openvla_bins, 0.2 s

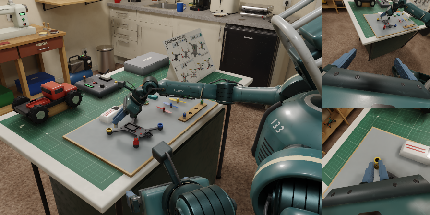R -188 51 1119, -69 66 29, -9 -48 87, 15. L -3 164 541, -28 14 95, 94 -14 30, 110. Base. Camera 674, 1 -87 -48

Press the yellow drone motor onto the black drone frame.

128 128 128 128 128 128 1 128 128 128 128 128 128 255 128 128 128
